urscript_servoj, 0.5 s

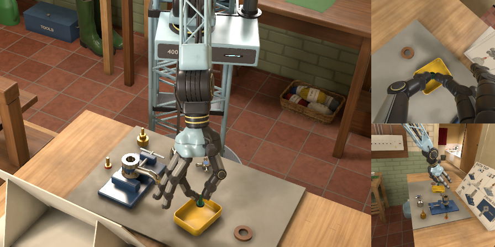R joints 0 31 4 108 10 16 65, 803 61 104, 42 11 -90, 31 -95 3, 4, tips 0 -16 175, 30 96 176, 0 12 177, -30 105 172. Torso joints 523. Base. Camera 1825 45 1144, -78 -2 -63, -6 100 4
servoj([0.0074, 0.5490, 0.0734, 1.8875, 0.1799, 0.2759, 1.1316])
rq_move(248)
set_thumb([0.000, -0.016, 0.175])
set_index([0.030, 0.096, 0.176])
set_middle([0.000, 0.012, 0.177])
set_ring([-0.030, 0.105, 0.172])
set_torso([0.523])
set_base([0.000, 0.000, 0.0000])

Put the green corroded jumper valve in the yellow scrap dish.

servoj([0.0227, 0.5602, 0.0897, 1.8946, 0.1841, 0.2543, 1.1151])
rq_move(255)
set_thumb([0.000, -0.004, 0.170])
set_index([0.030, 0.095, 0.176])
set_middle([0.000, -0.007, 0.168])
set_ring([-0.030, 0.109, 0.170])
set_base([0.000, 0.000, 0.0001])
